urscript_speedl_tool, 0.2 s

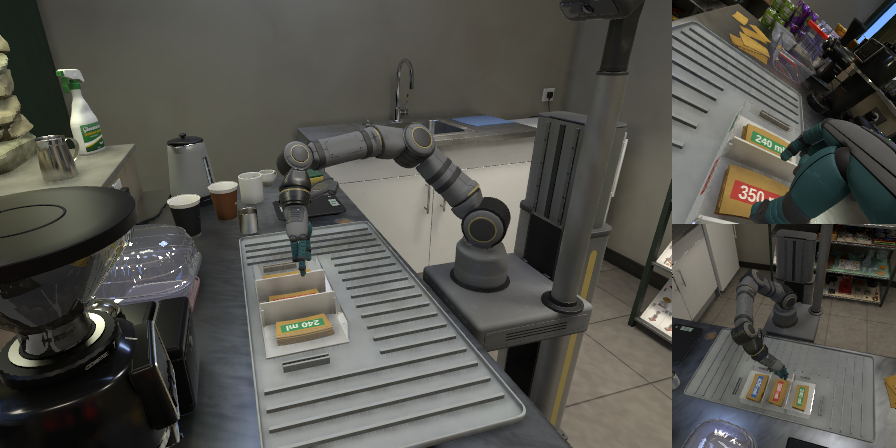R -75 407 738, 9 99 -5, -10 -4 -99, 34, tips 13 8 105, 13 71 106, 5 36 62. Base. Camera 509, -1 40 92, 100 3 0

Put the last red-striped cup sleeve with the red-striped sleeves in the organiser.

speedl(in_tool([0.106, -0.084, -0.076, -0.23, 0.16, 0.97]), a=5)
rq_move(128)
set_thumb([0.000, 0.000, 0.000])
set_index([0.000, 0.000, 0.000])
set_middle([0.000, 0.000, 0.000])
set_base([0.000, 0.000, 0.00])
